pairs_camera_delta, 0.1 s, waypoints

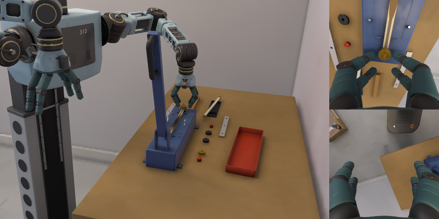R -279 -24 915, -3 92 38, 57 -30 77, 112, tips 19 -66 131, 19 66 131, -19 66 131, -19 -66 131. L 82 -29 1487, -2 89 46, -99 -7 10, 32, tips 18 24 131, 19 -24 131, -19 -23 131, -19 24 131. Base. Camera 640, 3 -92 -38

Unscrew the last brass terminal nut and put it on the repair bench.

R: position x=+0 y=+0 z=+0 | L: position x=+12 y=+5 z=-6 rotation rx=-1.3 ry=+42.5 rz=+17.7 grip=-1 thumb thumb_x=+0 thumb_y=+0 thumb_z=+0 index index_x=+0 index_y=-1 index_z=+0 middle middle_x=+0 middle_y=+0 middle_z=+0 ring ring_x=+0 ring_y=+0 ring_z=+0 | base forward=+0 left=+0 turn_left=+0.0
